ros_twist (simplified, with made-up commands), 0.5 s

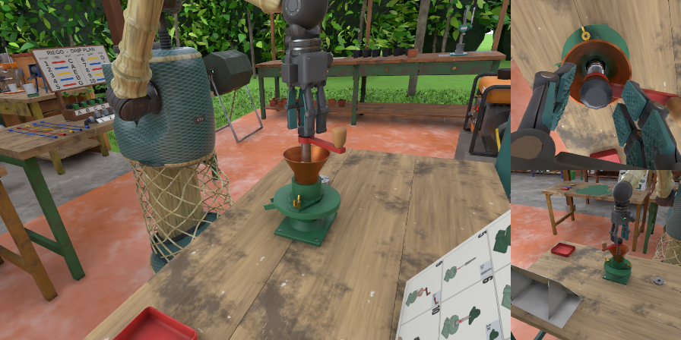R 860 -194 271, 0 0 -100, 92 -39 0, 56. Base. Camera 1207 -730 453, -63 66 -41, 74 66 -8

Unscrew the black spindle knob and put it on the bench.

twist: {linear: {x: 0.000, y: 0.001, z: -0.011}, angular: {x: 0.00, y: 0.00, z: 0.00}}
gripper: {position: 0.016}
cmd_vel: {linear: {x: 0.000, y: 0.000}, angular: {z: 0.000}}
